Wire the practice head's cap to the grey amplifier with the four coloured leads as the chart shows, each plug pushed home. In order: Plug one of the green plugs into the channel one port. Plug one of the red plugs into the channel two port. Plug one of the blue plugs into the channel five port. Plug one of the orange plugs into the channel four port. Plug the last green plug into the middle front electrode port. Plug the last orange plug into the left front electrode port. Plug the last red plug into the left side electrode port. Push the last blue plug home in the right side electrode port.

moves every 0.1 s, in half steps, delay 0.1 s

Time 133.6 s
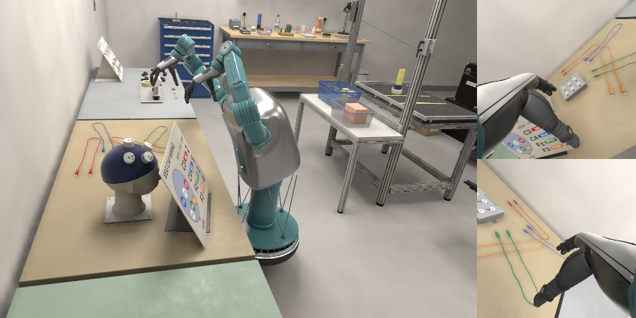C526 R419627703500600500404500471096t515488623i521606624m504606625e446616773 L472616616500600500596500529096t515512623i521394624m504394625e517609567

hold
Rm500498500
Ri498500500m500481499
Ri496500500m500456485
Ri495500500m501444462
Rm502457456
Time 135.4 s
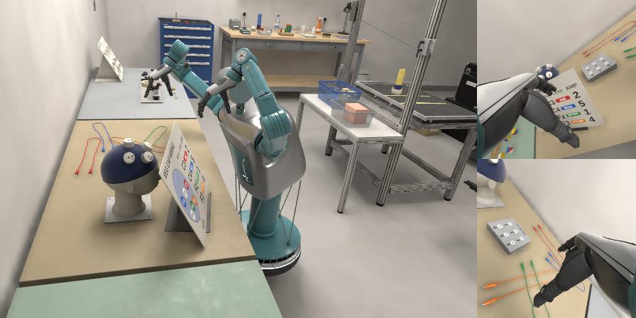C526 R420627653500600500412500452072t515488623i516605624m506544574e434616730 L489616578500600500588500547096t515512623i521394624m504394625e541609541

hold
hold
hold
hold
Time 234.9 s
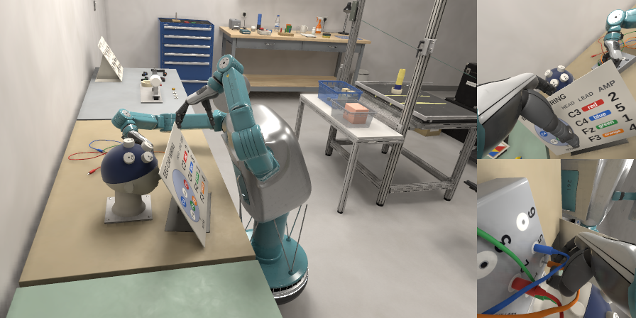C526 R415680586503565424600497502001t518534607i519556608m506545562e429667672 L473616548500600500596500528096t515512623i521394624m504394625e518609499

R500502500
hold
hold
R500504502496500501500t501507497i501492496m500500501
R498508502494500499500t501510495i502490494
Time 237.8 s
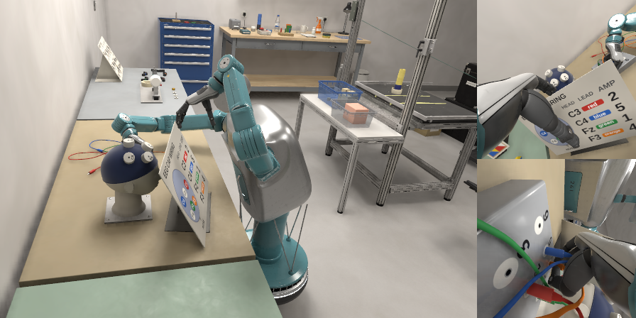C526 R415684586504564424600496502001t515535606i519556609m506545563e429669673 L474616548500600500596500528096t515512623i521394624m504394625e518609499

R498508500500500502500
hold
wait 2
R498500500
R500494500
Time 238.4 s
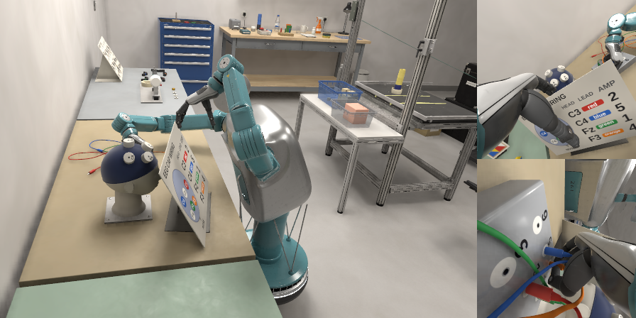C526 R415684586504565424600496502001t515535606i519556609m506545563e429669673 L474615548500600500596500528096t515512623i521394624m504394625e518609499

R500494500
Rt503515492i503484490m500500499
Rt503516491i503483489
Rt503517490i504483488
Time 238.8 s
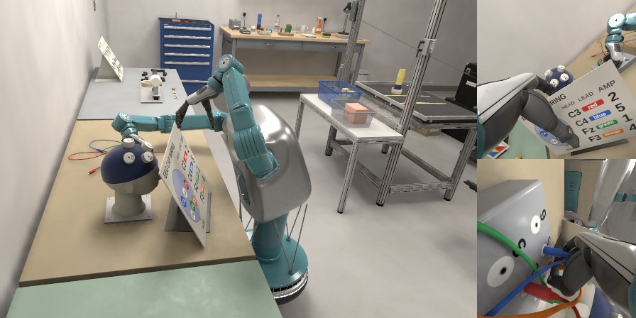C526 R415683586504565424600496502001t517535606i519556609m506545563e429669673 L473615548500600500596500528096t515512623i521394624m504394625e518609499

hold
Ri504482488
hold
hold
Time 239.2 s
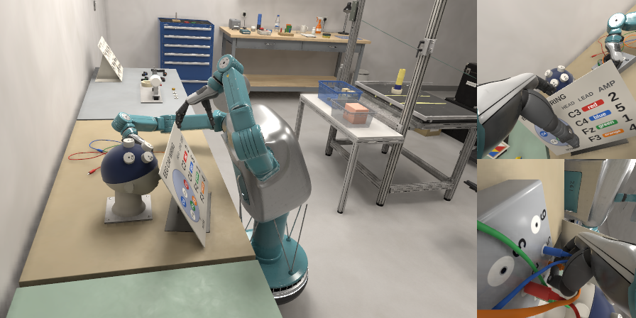C526 R415683586504565424600496502001t517535607i518556609m506545562e429669673 L473615548500600500596500528096t515512623i521394624m504394625e518609499

hold
hold
Rt502515491i503485489m500500501
R499496504t501506496i501496494m500499505
R498480529t500496499i499509498m500499507
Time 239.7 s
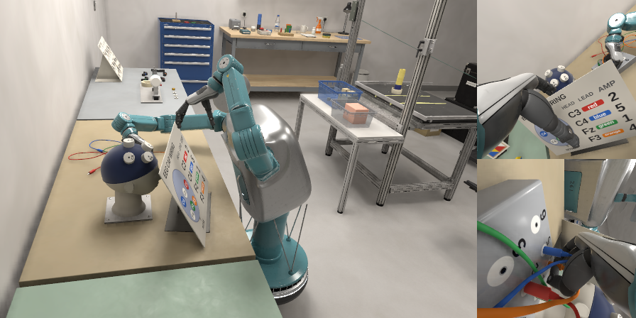C526 R415683586504564424600496502001t517535607i519556609m506545563e429669673 L473616548500600500596500528096t515512623i521394624m504394625e518609499

R497462556t500491500i498513498m500497509
R496452570t499489501i498513500m500500504
R495456564i499507500m500500505e501478545
R497474537t500497500i500502500
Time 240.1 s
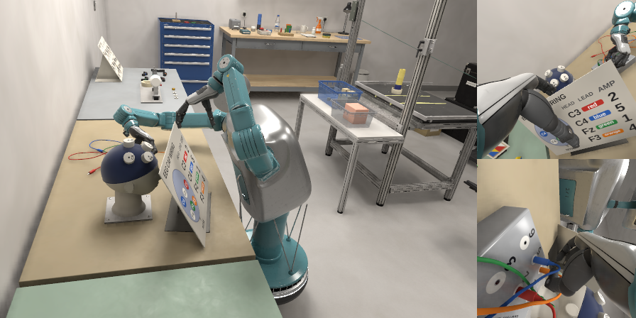C526 R415675598504564423600497502015t517526607i517569608m506543571e429666683 L473616548500600500596500528096t515512623i521394624m504394625e518609499

R499490515t500499499
hold
Rt500500499
Rt500501500
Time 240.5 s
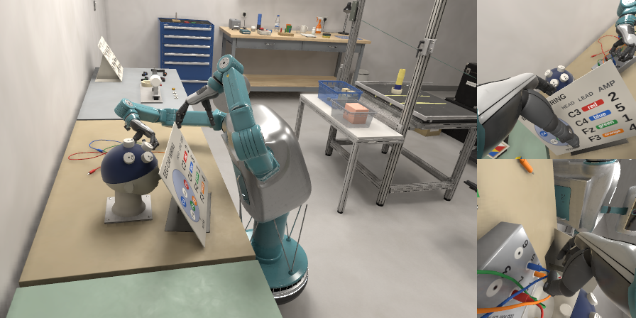C526 R414673601504564424600497502017t517524606i517569607m506544574e429665684 L473616548500600500596500528096t515512623i521394624m504394625e518609499

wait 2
R501498504500500498500
R500496508502500498500
R500502508505508497500
R500508508507516494500
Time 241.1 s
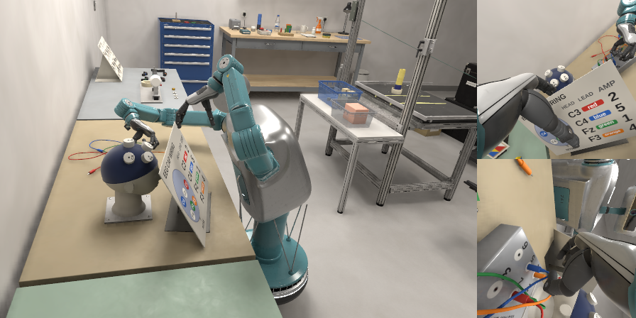C526 R414672602503566425600495500016t517525606i517569607m506544574e430665685 L473616548500600500596500528096t515512623i521394624m504394625e518609499

R502512508509522494500
R501514506509524494500
R503514504511526492500
R501514506509526492500
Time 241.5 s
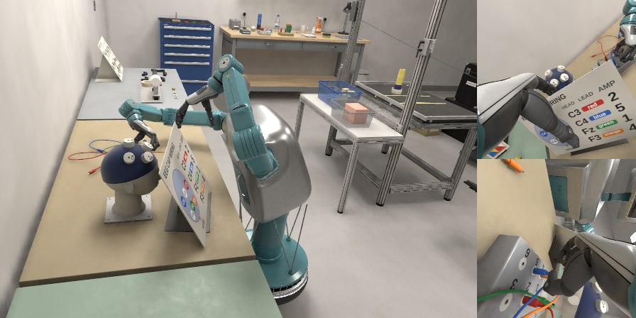C526 R414676603494571430598490482016t517525606i517569607m506544574e431667691 L473616548500600500596500528096t515512623i521394624m504394625e518609499

R501512504507520494500
R500510502505514495500
R500504500503508495500
hold
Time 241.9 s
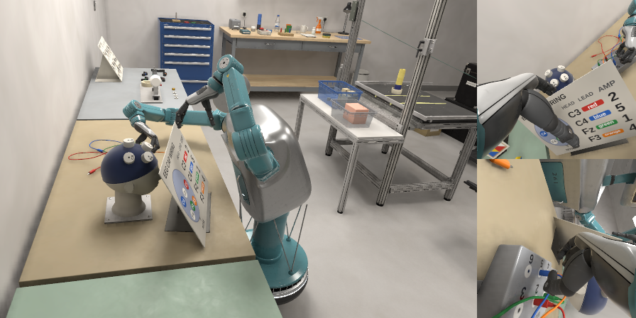C526 R414678604489574434595488470016t517525606i517569607m506544574e432667694 L473616548500600500596500528096t515512623i521394624m504394625e518609499

R500500500
hold
R500500500
R502490500500500502500e505504493 L502490502e502492502
R504472501e511508482 L504474501e507478505
R504456501498500502500e514502471 L507460503500500502500e509466506
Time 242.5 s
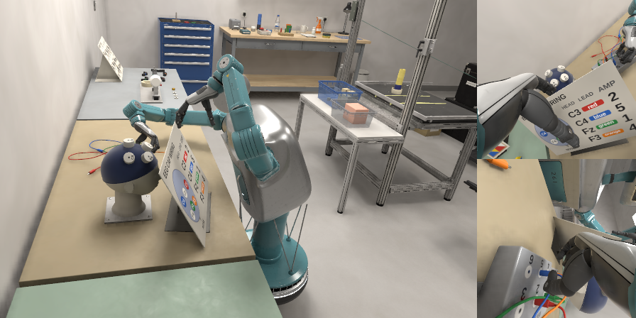C526 R414677604488574434595488470016t517525606i517569607m506544574e433668694 L473615548500600500596500528096t515512623i521394624m504394625e518608499

R502448502e516490466 L506450501e508460509
R500448500e516480466 L502448500e506458509
R500454500e514472471 L500452500498500500500e506460509
R500460500e516468476 L500460500e506462507
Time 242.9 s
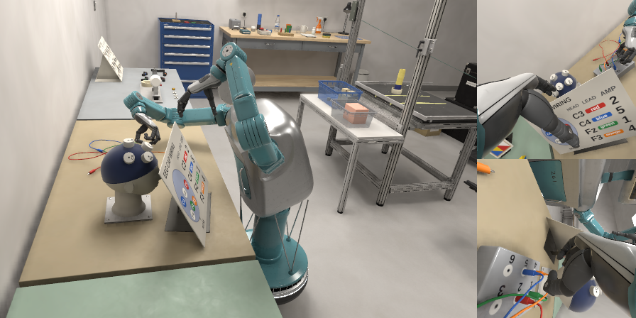C526 R415665605488573433595489470016t517525606i517569607m506544574e437664686 L475603548499600500596501528096t515512623i521394624m504394625e520598501

R500460500e516466478 L500460500e505464505
R500462498e516464478 L498462500e507464505
R498462498e516464478 L498462500e505464505
R498462500e518464476 L496462499e503466505
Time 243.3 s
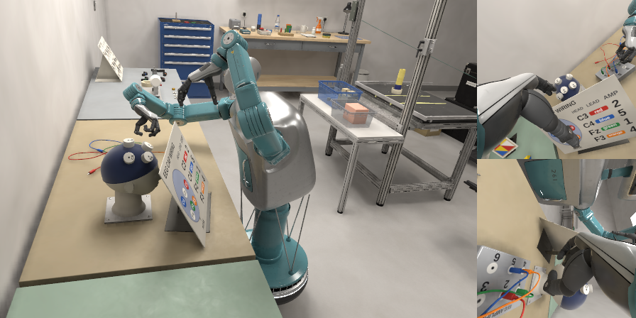C526 R415657605488573433595488470016t517525606i517569607m506544574e439658682 L475595548499600500596501528096t515512623i521394624m504394625e521591502

R500468500e518466476 L496466499e505466503
R498480498502500498500e518472478 L496478499502500498500e506472499
Re513488481 L495492497
R498502498 L495500497
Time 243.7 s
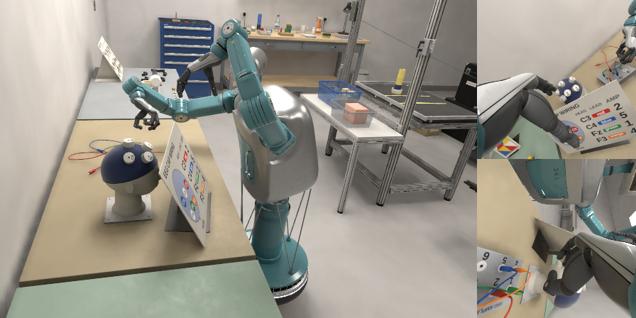C526 R415650604488574433595488470016t517525606i517569607m506544574e443651677 L474588548500600500596500528096t515512623i521394624m504394625e522584503

hold
L500498502
hold
R500496500
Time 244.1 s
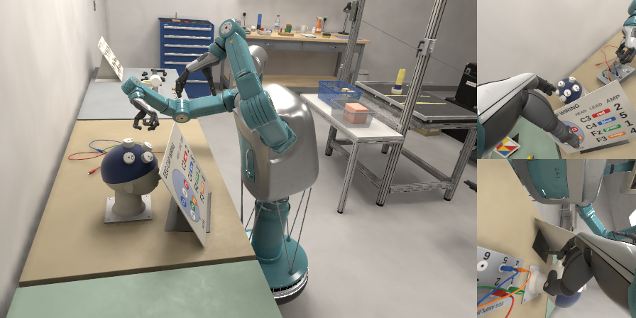C526 R414651604489574434595487470016t517525606i517569607m506544574e443651676 L473589548500600500596500528096t515512623i521394624m504394625e522584503

R496492501500504492500
R492486502501506484500e495482507
R488480502500510478500e493478506
R485478505500512471500
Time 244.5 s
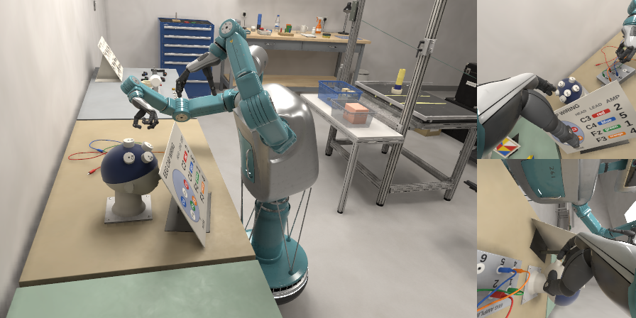C526 R413649605493575434592480467016t517525606i517569607m506544574e442648676 L473588548500600500596500528096t515512623i521394624m504394625e522584503

R482476504500514469500
R482476504500514469500
R484476503502514471500
R484476503502516471500
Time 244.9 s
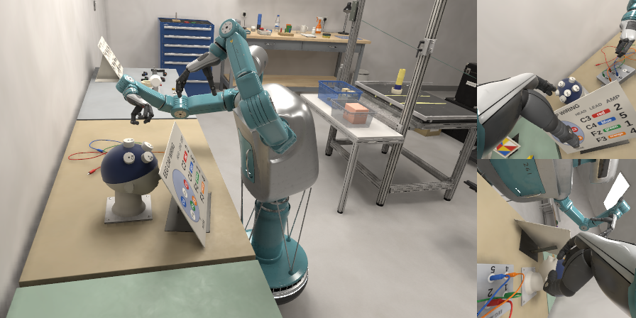C526 R410644606503575434582460458016t517525606i517569607m506544574e441645674 L473588548500600500596500528096t515512623i521394624m504394625e522584503

R483480506502516471500
R481480506504516471500
R483480506504516471500
R485482505504518471500
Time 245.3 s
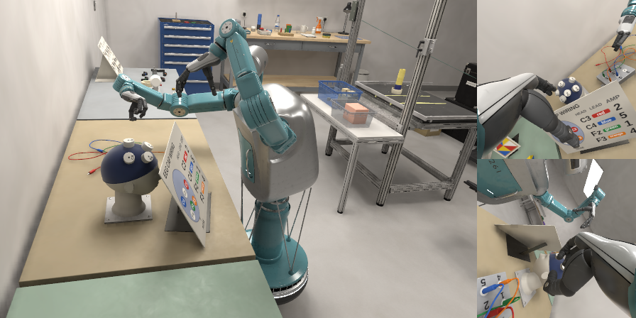C526 R407639607512575435565445448016t517525606i517569607m506544574e441642673 L473588548500600500596500528096t515512623i521394624m504394625e522584503

R483486506506518470500
R483486507506518470500
R485488507507518472500
R485490507507520472500
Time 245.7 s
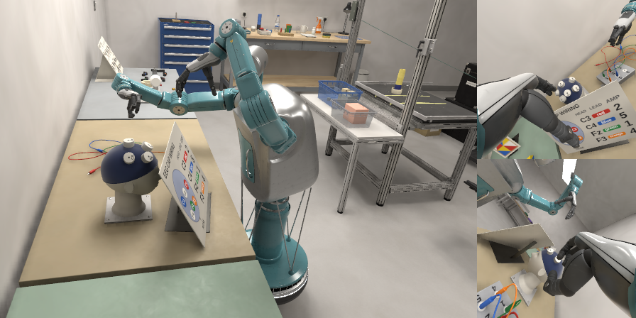C526 R404636608520574436547436440016t517525606i517569607m506544574e441641674 L473588548500600500596500528096t515512623i521394624m504394625e522584503

R485492507509520472500
R487492507509520474500
R487494507509520474500
R487498509509522474500
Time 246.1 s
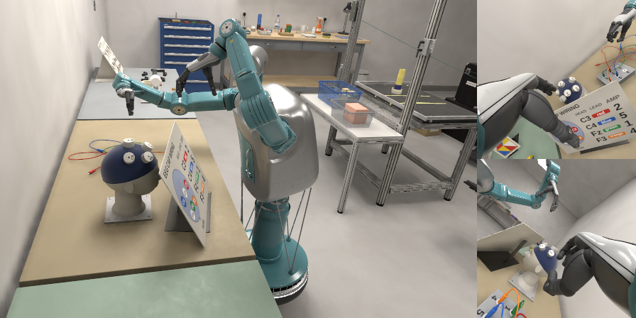C526 R401634610527573437520432429016t517525606i517569607m506544574e441642677 L473588548500600500596500528096t515512623i521394624m504394625e522584503

R487502509509522474500
R490502510509522476500
R492504510511522475500
R492506510511522475500
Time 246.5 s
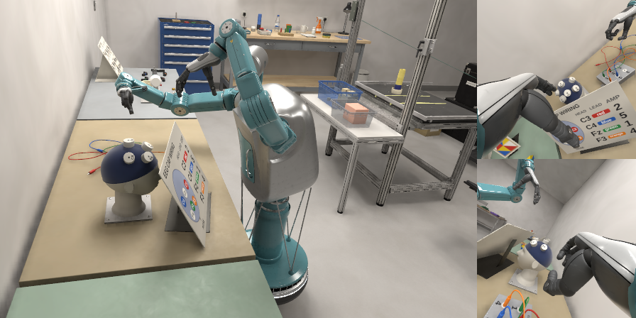C526 R399634611530572437498435424016t517525606i517569607m506544574e442645681 L473588548500600500596500528096t515512623i521394624m504394625e522584503

R492508512510524478500
R495510513510524478500
R496512513510524478500 L500500500
R496514513510524480500
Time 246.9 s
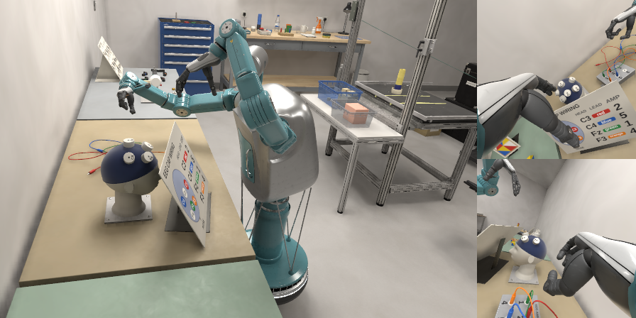C526 R397636614532571438474444422016t517525606i517569607m506544574e444648687 L473588548500600500596500528096t515512623i521394624m504394625e522584503

R499516515510526480500
R501520516510526480500
R503522516510526480500
R503524516511526482500e517506545
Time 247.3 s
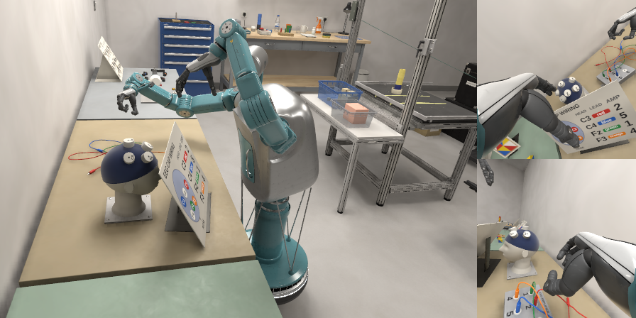C526 R397639617532571437451456425016t517525606i517569607m506544574e447652695 L473588548500600500596500528096t515512623i521394624m504394625e522584503

R506526517511528482500
R506528519511528484500
R508530521509530484500
R510532520509530484500
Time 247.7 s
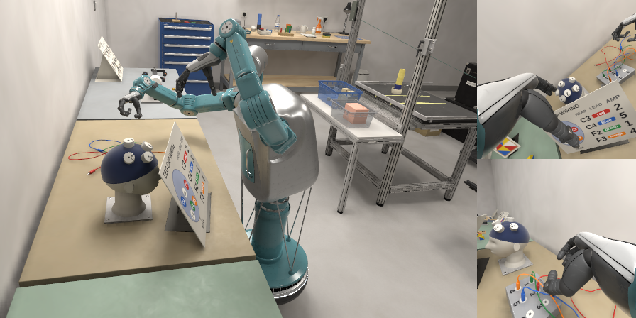C526 R398645621528572437431469435016t517525606i517569607m506544574e451653705 L473588548500600500596500528096t515512623i521394624m504394625e522584503

R513532522507530486500
R513534522507530486500
R515538524505530487500
R517540523505530487500
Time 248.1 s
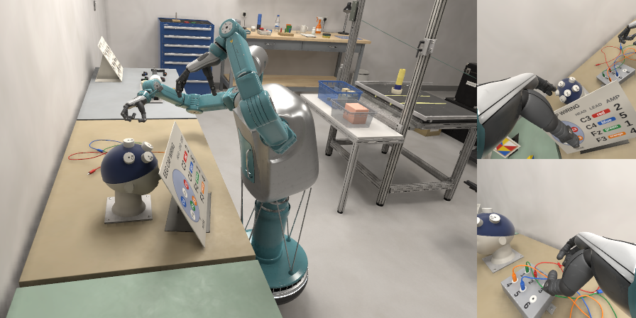C526 R401653626521573435413483453016t517525606i517569607m506544574e459654717 L473588548500600500596500528096t515512623i521394624m504394625e522584503

R519540525504532489500
R521540524504532489500
R523542524504532491500
R523546524502532491500
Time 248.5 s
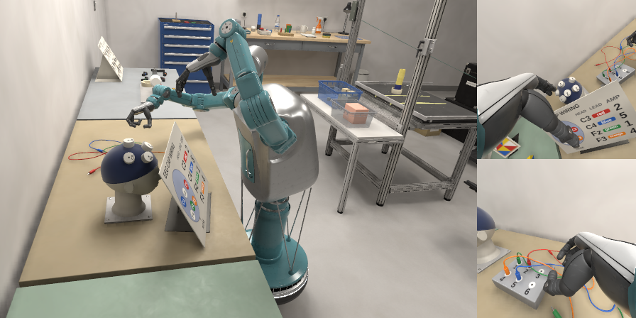C526 R404661630512573433404490472016t517525606i517569607m506544574e464654723 L473588548500600500596500528096t515512623i521394624m504394625e522584503

R526548525500530492500
R527550525498530492500
R527552525499532494500
R529556525499530494500
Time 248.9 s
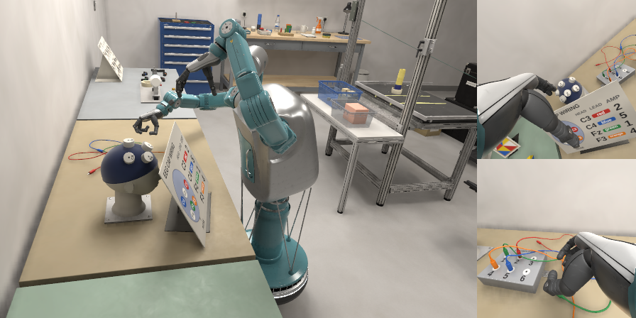C526 R409671636501573432400496495016t517525606i517569607m506544574e472655730 L473588548500600500596500528096t515512623i521394624m504394625e522584503

R529558523497528496500
R527558521495526497500
R515542513498516498500
R505526505
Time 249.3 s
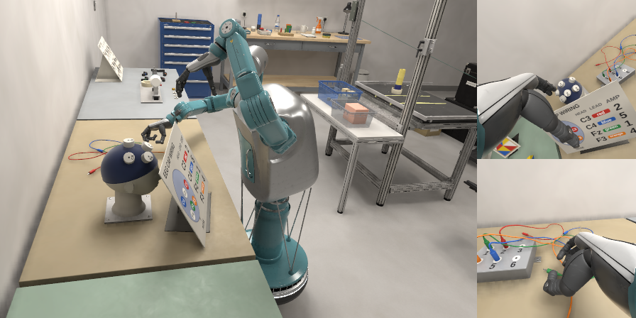C526 R415683641488572431401499516016t517525606i517569607m506544574e480659733 L473588548500600500596500528096t515512623i521394624m504394625e522584503

R500514500
hold
hold
hold
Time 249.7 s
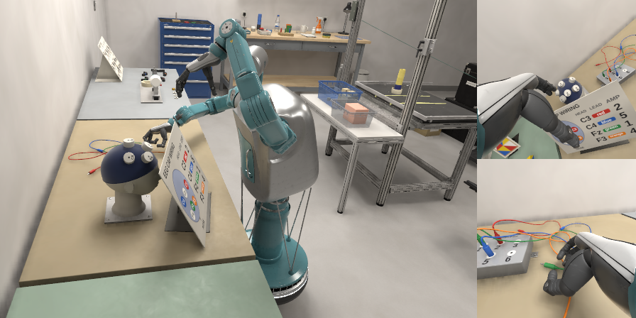C526 R415687641487572432402499519016t517525606i517569607m506544574e482660733 L473588548500600500596500528096t515512623i521394624m504394625e522584503

hold
R479504486
R460512475500502498500
R460530473e476532464
R471546479
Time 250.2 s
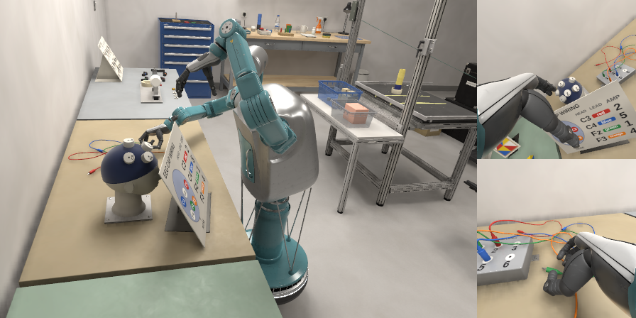C526 R409690637487572432402501519016t517525606i517569607m506544574e478666728 L473588548500600500596500528096t515512623i521394624m504394625e522584503

R484544489
R495534497
R498520500
R500512500
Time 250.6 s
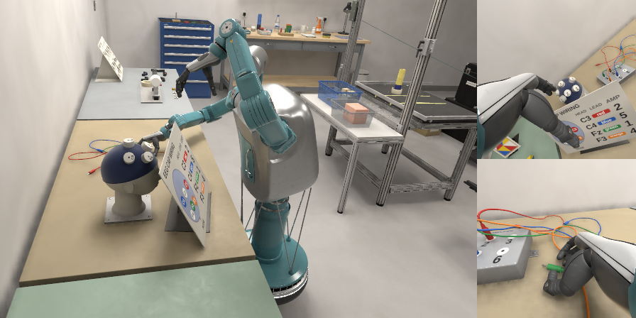C526 R407697636487572432402500519016t517525606i517569607m506543574e478670725 L473588548500600500596500528096t515512623i521394624m504394625e522584503

hold
Rm500500501
hold
hold
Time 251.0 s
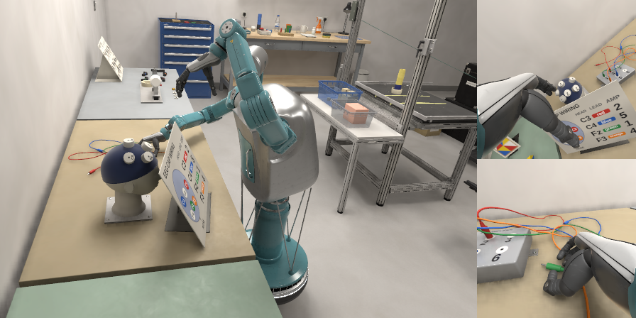C526 R407698636486572432402500519016t517525606i517569607m506543574e478670725 L473588548500600500596500528096t515512623i521394624m504394625e522584503

hold
Rt500499500
Rt500504500i500495500
hold
hold
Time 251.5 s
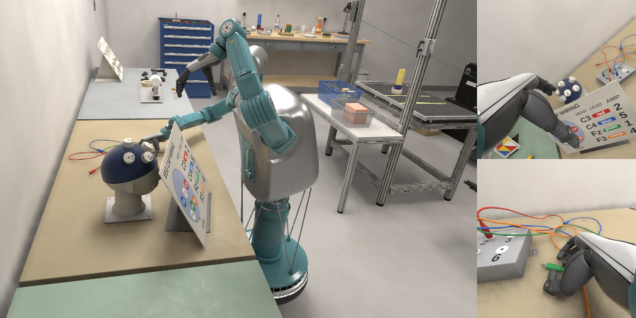C526 R407698636486572432402500519015t517525606i517569607m506543574e478670725 L473588548500600500596500528096t515512623i521394624m504394625e522584503

Rt500503500i500495500
hold
Rt500502500i500495500
Rt500497500i501495500
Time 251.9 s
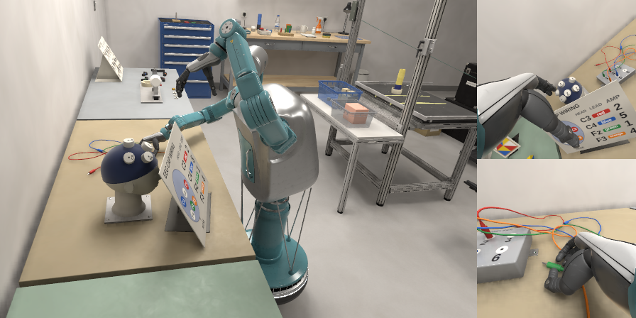C526 R407698636486572432402500519008t517530606i518562608m506543574e478670725 L473588548500600500596500528096t515512623i521394624m504394625e522584503

Ri501495500
Ri501495500
Ri500495500
Ri500495500
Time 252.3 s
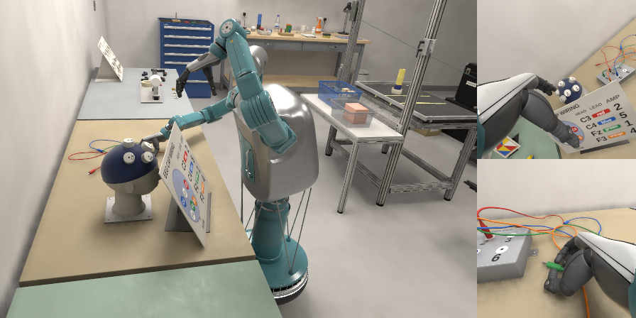C526 R407698636486572432402500519008t517527606i519557608m506543574e478670725 L473588548500600500596500528096t515512623i521394624m504394625e522584503

Ri501495500
Ri501495499
Ri501495499
Rt500503499i500498499
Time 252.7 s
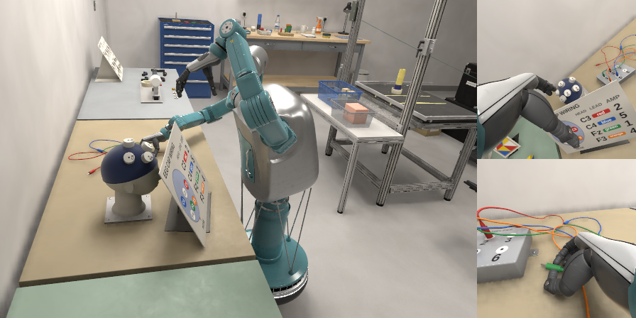C526 R407698636486572432402500519006t517527606i520552608m506543574e478670725 L473588548500600500596500528096t515512623i521394624m504394625e522584503

Rt500507498i500496497m500500498
Rt501511496i502492494m500500497
Rt501510496i502491494
Rt500509496i502489493m500500497
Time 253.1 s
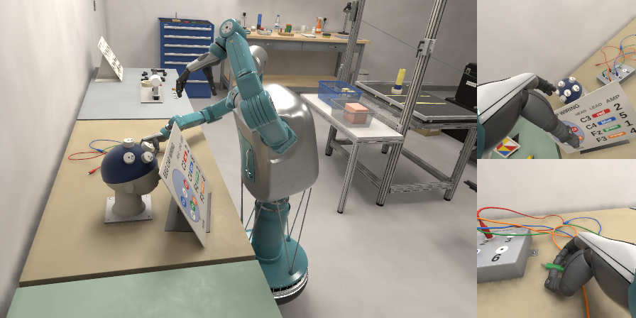C526 R407698636486572432402500519002t518530607i519552608m506544573e478670725 L473588548500600500596500528096t515512623i521394624m504394625e522584503

R500502500t500509495i503487492m500500497
R500498500m500500497
R500492500m500500497
R500482500t500507496i503487492m500500497
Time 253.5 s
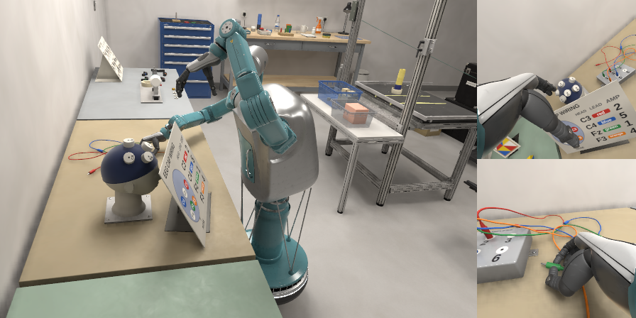C526 R407697636487572432402500519001t518533607i519554610m506544570e478670725 L473588548500600500596500528096t515512623i521394624m504394625e522584503

R500472500t500504497i502490494m500500497
R500466500t500503497m500500497
R500462500m500500497
R500466500
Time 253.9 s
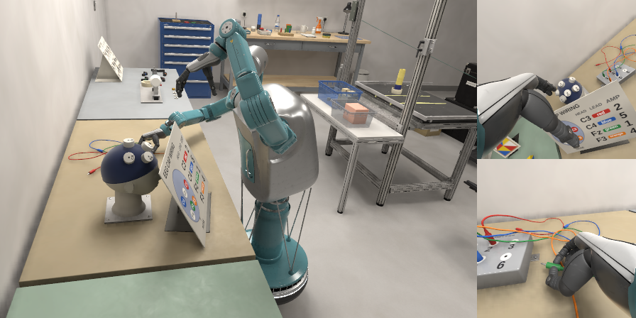C526 R407692636487572432402500520001t518533607i519554610m506544566e477668725 L473588548500600500596500528096t515512623i521394624m504394625e522584503

R500476500m500501498
R500486500
hold
R500498500
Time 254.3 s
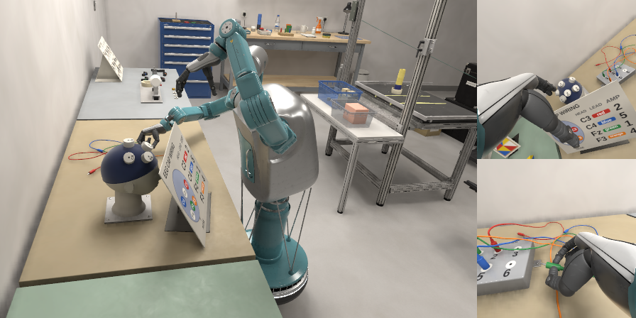C526 R407686636487572432402500519001t518533607i520554610m506545563e475666726 L473588548500600500596500528096t515512623i521394624m504394625e522584503

hold
hold
R496476509
R490448520502500498500
R486424531
